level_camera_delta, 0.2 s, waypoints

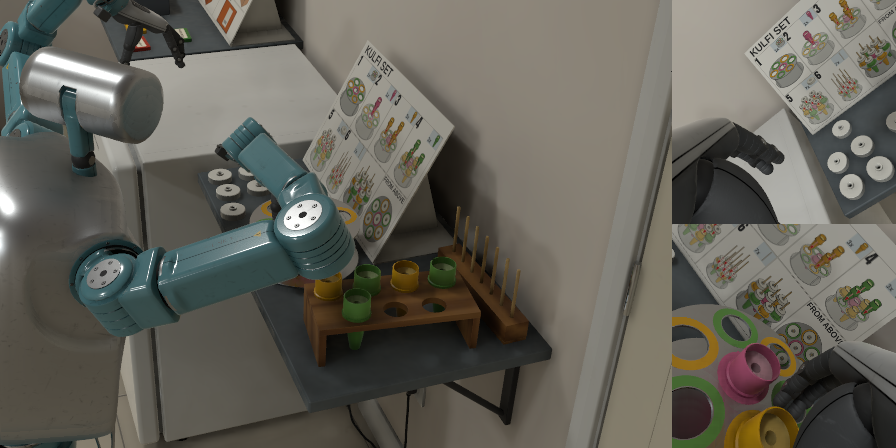R -39 940 1490, 0 100 0, 81 0 59, 47, tips 15 16 124, 22 77 125, 4 78 125. L -334 781 1800, 0 100 0, -88 0 -48, 96, tips 15 12 123, 21 -106 124, 4 -106 125. Base. Camera 1055, 2 53 85, 100 -3 0

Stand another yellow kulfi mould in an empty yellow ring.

R501494498499499500501t500499500i500501500m500500500 L500500500 B500500500
